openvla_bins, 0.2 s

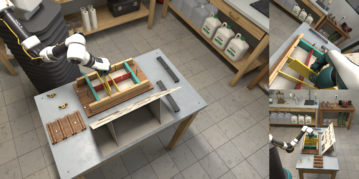R -167 -86 1031, -4 56 83, 91 -32 26, 0, tips 15 40 124, 23 54 126, 6 54 125, -10 41 57, -21 41 52. Base. Camera 970, 4 -56 -83

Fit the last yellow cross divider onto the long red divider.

156 113 145 129 125 122 1 128 128 128 128 128 128 128 128 128 128 129 128 128 128 128 128 128 128
